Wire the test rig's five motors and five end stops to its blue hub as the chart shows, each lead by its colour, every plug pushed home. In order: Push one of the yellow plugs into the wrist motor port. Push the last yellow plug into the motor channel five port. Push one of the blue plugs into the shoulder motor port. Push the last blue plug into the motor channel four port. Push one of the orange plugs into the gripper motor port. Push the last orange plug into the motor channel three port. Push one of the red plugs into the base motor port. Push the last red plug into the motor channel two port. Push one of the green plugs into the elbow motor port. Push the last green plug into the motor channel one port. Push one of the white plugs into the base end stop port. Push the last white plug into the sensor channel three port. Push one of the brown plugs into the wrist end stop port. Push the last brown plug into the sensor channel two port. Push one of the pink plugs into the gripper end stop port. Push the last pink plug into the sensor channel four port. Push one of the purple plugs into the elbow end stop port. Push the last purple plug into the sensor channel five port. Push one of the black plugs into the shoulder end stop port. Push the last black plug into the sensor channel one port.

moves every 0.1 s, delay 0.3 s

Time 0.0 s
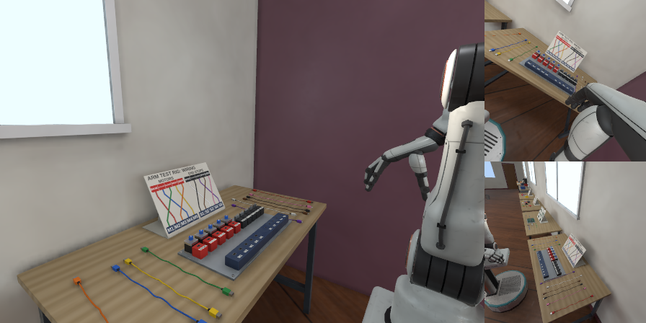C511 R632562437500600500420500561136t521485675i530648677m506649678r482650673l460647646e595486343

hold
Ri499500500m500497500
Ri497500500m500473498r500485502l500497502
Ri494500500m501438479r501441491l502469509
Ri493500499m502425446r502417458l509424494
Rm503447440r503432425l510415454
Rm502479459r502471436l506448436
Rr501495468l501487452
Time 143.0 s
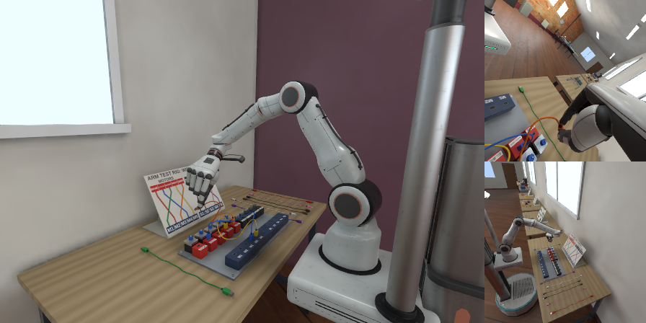C511 R466583458482596480479477405000t516550676i524580679m509564589r486560580l469559573e547486440

R549538500491513459500
R535547500493509469500
R523551500496506480500
R511543499499502491500t510525492
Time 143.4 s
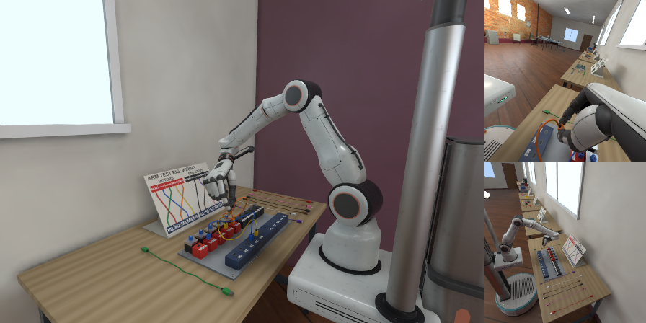C511 R493588456532588466446488417000t517551676i525580679m509564589r486561579l469559572e548487443

R504530499500500498500
R501515500t507525492i502475490
R501505500
hold
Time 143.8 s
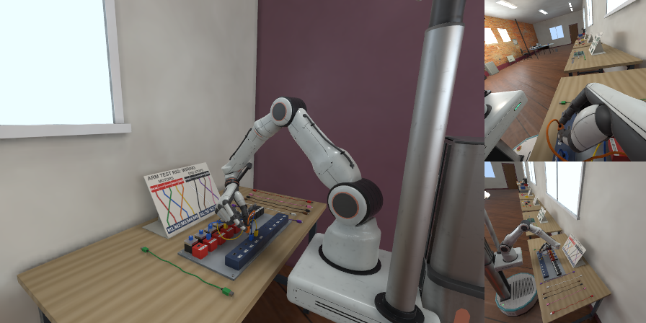C511 R505607454555569453435499424000t517551676i525580679m509564589r486561579l469559572e541498454

Rt506520494i502482493l500500499
Rt506513496i502488496
R500499500501500500500i502488496
hold
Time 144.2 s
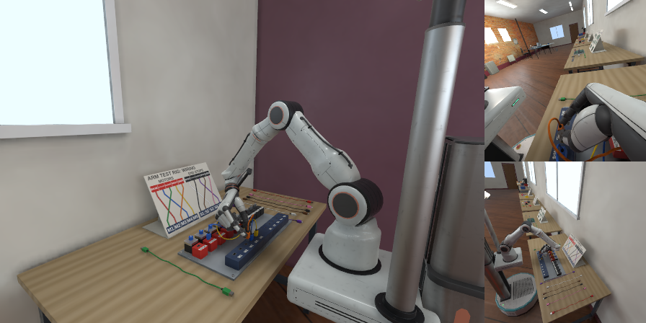C511 R505611454555570454436500423001t516550677i523580678m509564589r486561579l469559572e539500456

R499500500t505514497
R497502501
R496504502
R499505501
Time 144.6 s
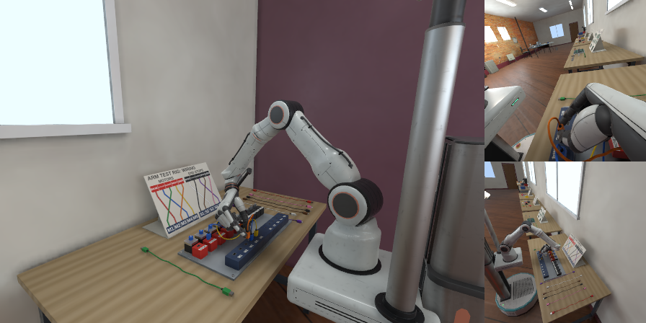C511 R505611455555570454436500423001t517549677i523580679m509564589r486561579l469559572e539500455

R501505499
R501504499
R500504500
R500504500
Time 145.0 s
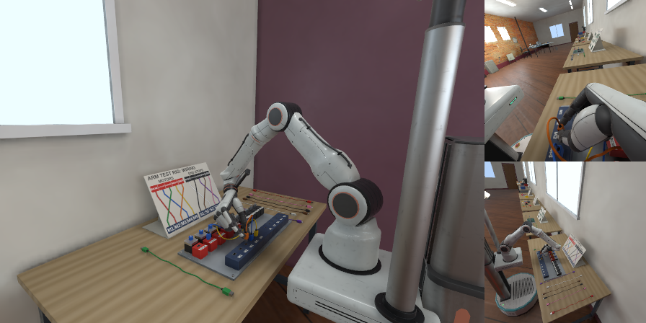C511 R504613455555570454436500423002t517549677i523580679m509564589r486561579l469559572e538502456

R501504500
R501504499
Rt504517495i502485495l501500501
R502503500t504519494i502483494
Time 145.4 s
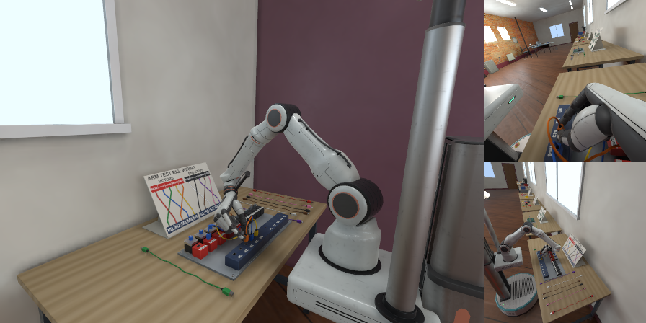C511 R503615455555570454436500423002t517549677i523580679m509564589r486561579l469559572e538503457

Rt504521493i503480493
Rt504523493i503478492
Rt504525491i504475490
R503500499t504526491i504474490
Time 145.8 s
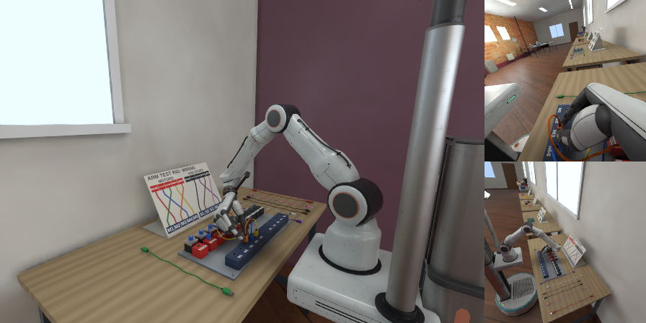C511 R503615455555570454436500424001t519550677i523581679m509564589r486561579l469559572e537503457

R503495499
R502493499
R500495498t506523492i502477491
R499499498t506516496i501484495
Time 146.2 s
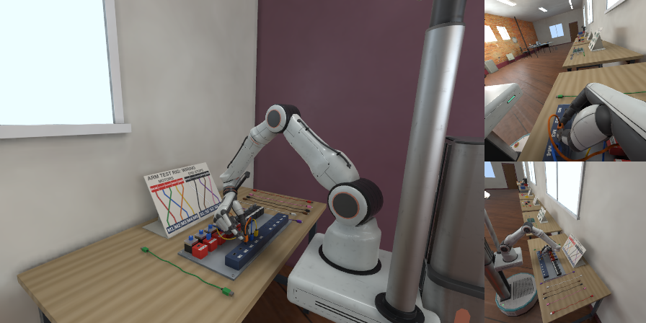C511 R503615455555570454436500424001t519550677i524581679m509564589r486561579l469559572e537503457

R499504499t506513497i501487496
R500505500
Rt505515496
hold
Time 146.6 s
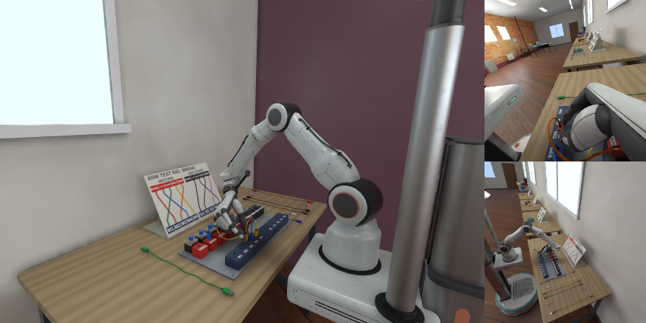C511 R503614455555570455436500423000t517550677i524580679m509564589r486561579l469559572e538502456

hold
hold
R501500499
hold
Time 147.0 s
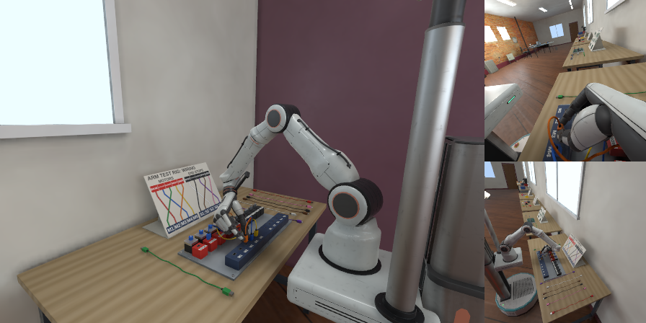C511 R503615455555570454436500423001t518549677i524581679m509564589r486561579l469559572e537503457

R501500499
hold
hold
Rt505518495i502484494
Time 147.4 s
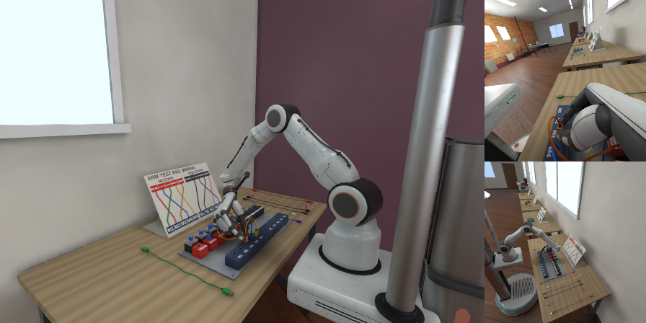C511 R503615455555570454436500423001t518549677i524581679m509564589r486561579l469559572e537503457

R502500499i502483494
R503501499
R502502499
R502504499t505522493i503480493
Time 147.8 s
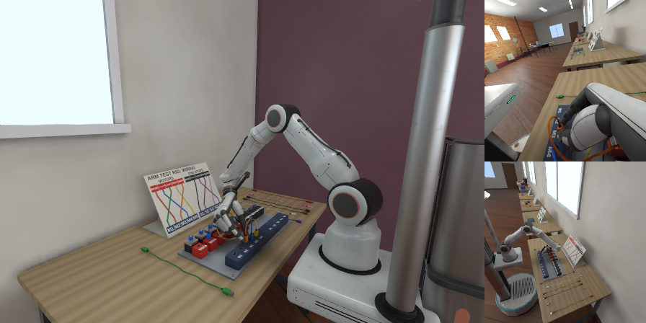C511 R503616455555570454436500423001t518549677i524580679m509564589r486561579l469559572e537503457

R502505499t505525492i503477491
R502506499t505528491i503474490
R501506499t506531489i504472488
R502506499t507534488i506469487
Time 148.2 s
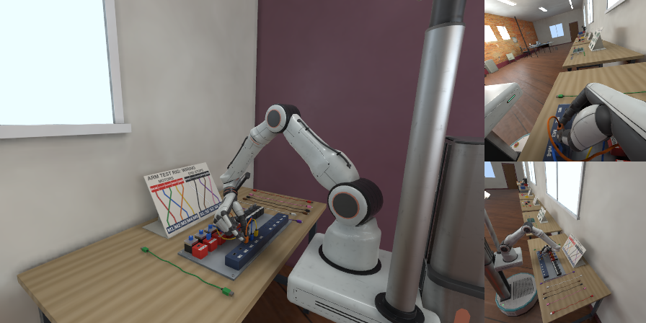C511 R503616455555570455436500423001t518549677i524580679m509564589r486561579l469559572e537503457

R502507499t506535487i506468486
R502509499
R502509498
R502507498
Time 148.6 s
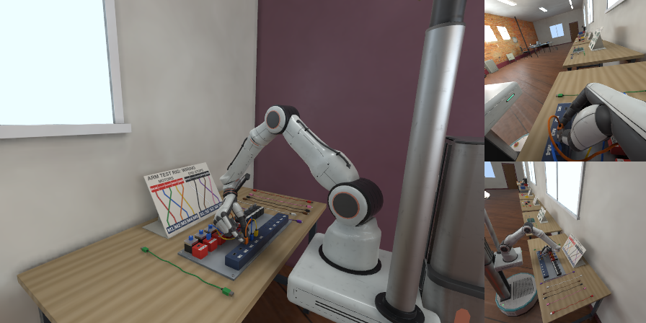C511 R503618455555570454436500423001t519550677i523580679m509564589r486561579l469559572e537504458

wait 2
R503503498t505532488i504471487m500500501r500500501
R503500498t504518494i502486494m500501505r500497504l501499502
R502497498t503501498i499502498m499499512r500499507l501498506
R502495498t503496500i498508500m499497512r500498508l501497507
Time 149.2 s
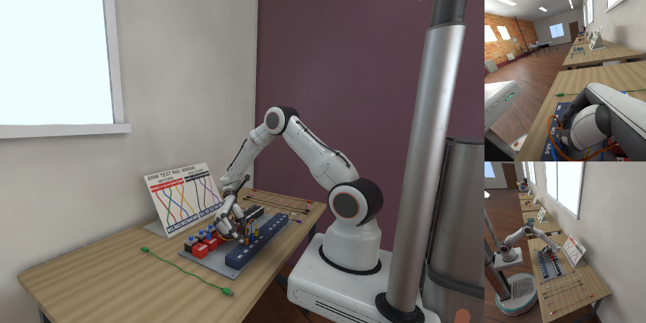C511 R503619455555570455436500423001t519550677i524579679m509564589r486561579l469559572e536505458

R501495498t503495500i497508500m500499510
R500493500t504496500m500499505r500500503
R495486504t503497500m500500503r500500503l500500502
R488477509t501499500i499500500r500500503l500500502
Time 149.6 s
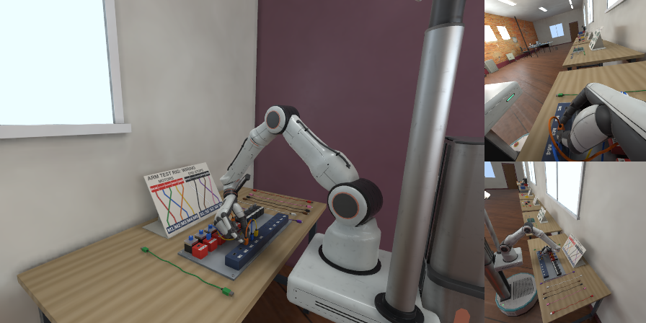C511 R504618455555570455436500423004t519547677i523585678m509561602r486558588l470556579e537504457

R482467513t499500500i500499500r500500503l500500502
R481461515t499501500r500499502l501500503
R484455515500500501500t499501500r500499502
R489452517501501504500
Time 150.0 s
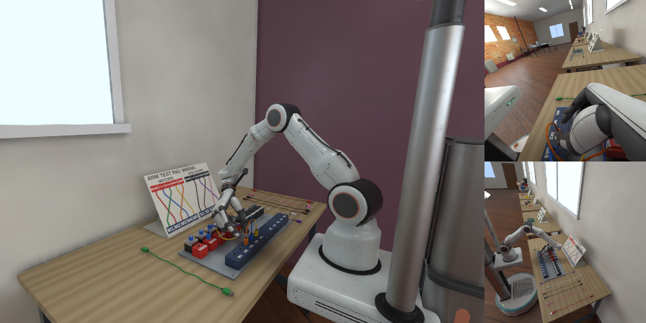C511 R501612457554571455436500423009t523544677i522589678m509561606r486558591l469556581e537503456

R492456534504505516500
R493463554507508528500
R494473565508508532500
R493483567510507532500
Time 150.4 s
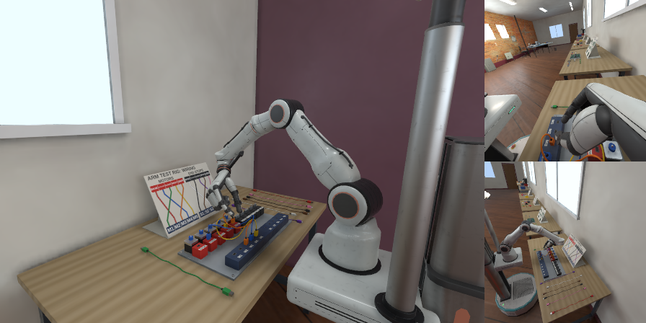C511 R494594464552573455435499424008t522545677i522588678m509561606r486557594l470556584e540499454

R491492568512506532500
R491498568514505530500
R490506568515504528500
R489513568517504526500
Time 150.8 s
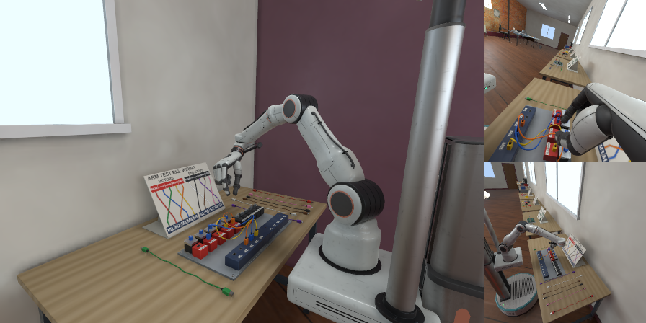C511 R488582494504594466432478430008t521545677i522588678m509561606r486557594l470556584e552495458

R489521566517503524500
R490527562517503521500
R490533558517503518500
R491534551516502515500
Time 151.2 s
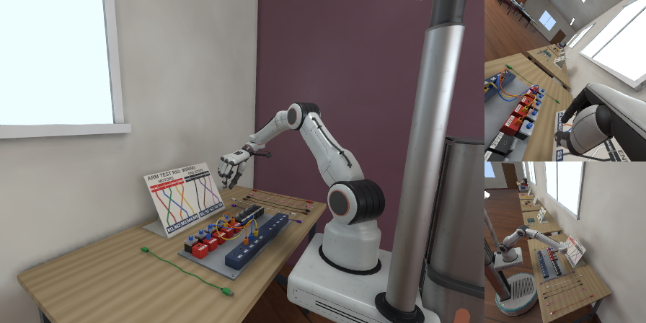C511 R482585525465593489439468427008t521545677i522588678m509561606r486557594l470556584e558501468

R493529539513502512500
R496520526509502508500
R498509512506502504500
R499503503
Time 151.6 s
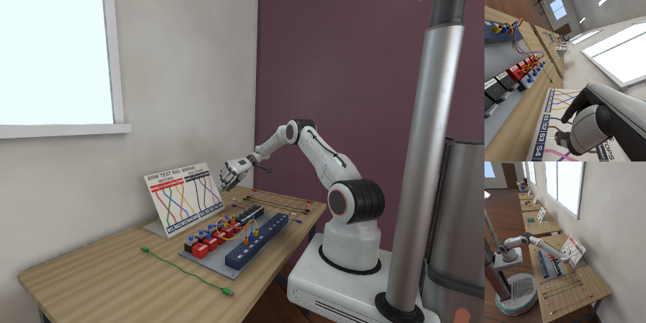C511 R478599550444582509445471422008t521545677i522588678m509561606r486557594l470556584e559516480

hold
hold
hold
hold
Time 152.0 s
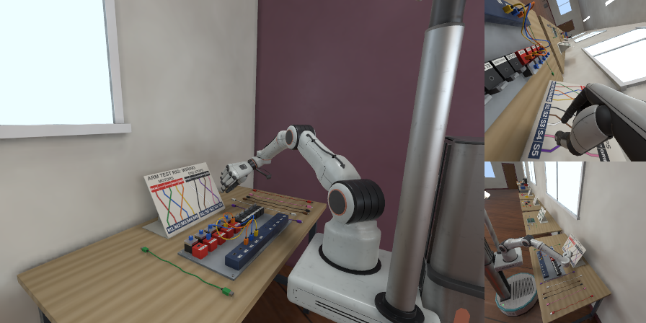C511 R477602555440578515445473421008t521545677i522588678m509561606r486557594l470556584e560521483

Rm499500500
R500498498
hold
Ri501501500
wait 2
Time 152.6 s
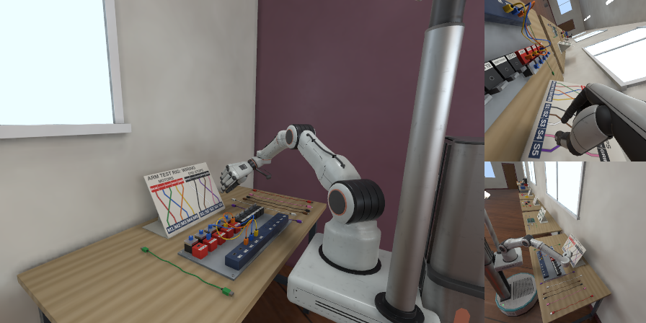C511 R477602555440578516445474421008t521545677i522587678m508561606r486557594l470556584e560521482

B500498500
B500491500
B500480500
B500469500
B501460500
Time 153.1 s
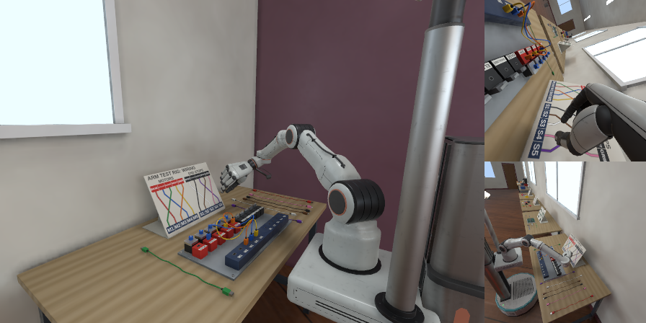C511 R477602556440578516445474421008t521545677i523588678m508562606r486557594l470556584e560521483

B501452500
B500446500
B500440499
B500436499
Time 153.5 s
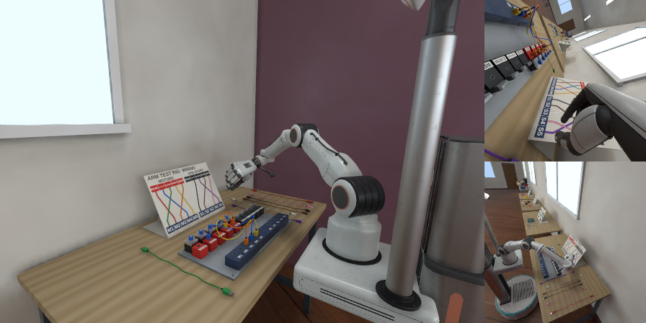C511 R484602568440578516445474421008t521545677i523588678m508562606r486557594l470556584e566520493

Rm499500500 B501434500
B501432500
B501434499
B500436499
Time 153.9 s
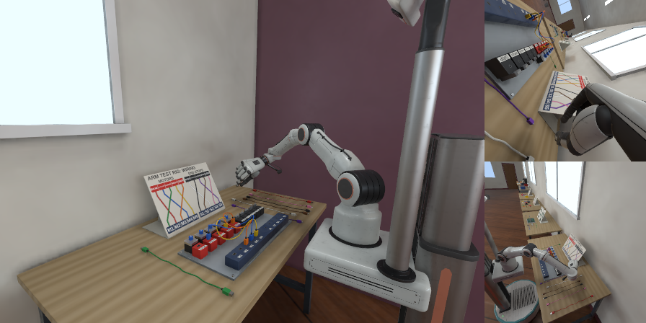C511 R499602591440578516444474421008t521545677i523588678m508562606r486557594l470556584e579520515

Rm499500500 B500440500
B500447500
Ri501500500 B501453500
B501462500
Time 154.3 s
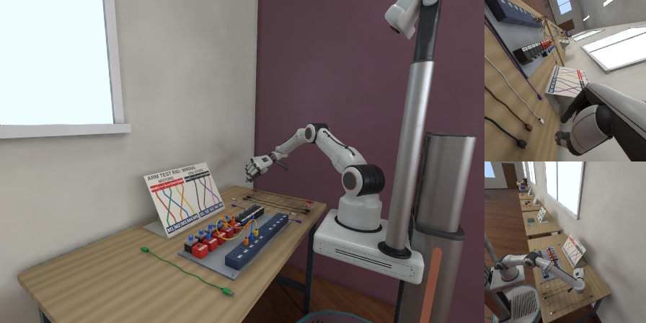C511 R514602616440578516444474421008t521545677i523588678m507562606r486557594l470556584e594521540

Ri501500500 B500472500
Ri501501500m499500499 B500482499
Ri501501500 B500492500
hold
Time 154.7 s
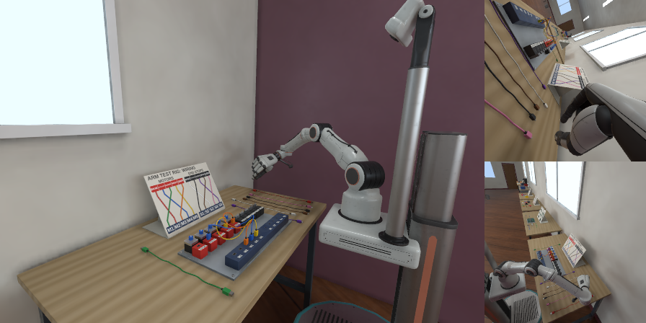C511 R523602632440578516445474421008t521545677i525587678m507562606r486557594l470556584e605521558

hold
hold
Ri501501500m499500500
hold
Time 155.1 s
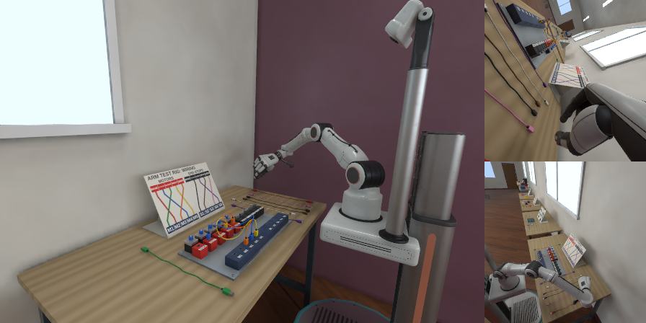C511 R525602634440578516445474421009t521545677i526587678m506562606r486557594l470556584e607521562

hold
R494500512505500503500
R487503526510500506500
R480506540514501510500
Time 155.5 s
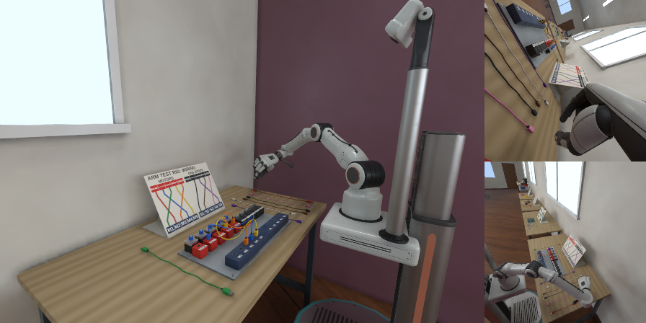C511 R525602635440578516444474421009t521545677i527588678m505562606r486557594l470556584e607521562

R476506547517501512500
R479505543516501511500m499500500
R484504531513502508500
R491501517508502505500i501500500
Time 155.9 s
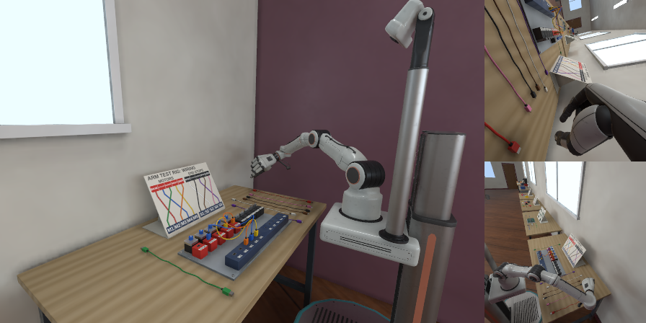C511 R518603649433569528447481418009t521545677i527588678m505562606r486557594l470556584e606530565

R496499506
Rm499499500
hold
R502500498
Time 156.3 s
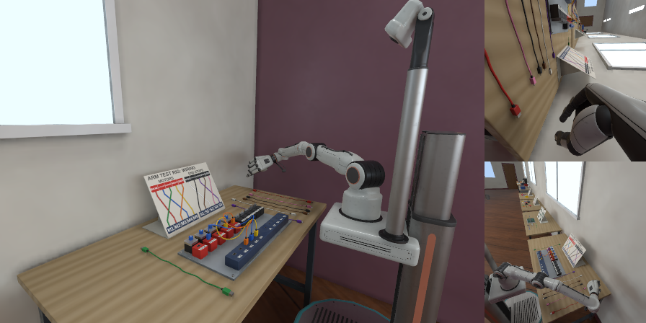C511 R513605661428558538447489416009t521545677i528588678m504562606r486557594l470556584e605548570

R512510494501499500500m499500500
R523523489501498500500i501501500
R528537486501498501500
R527546486500498500500m499500500
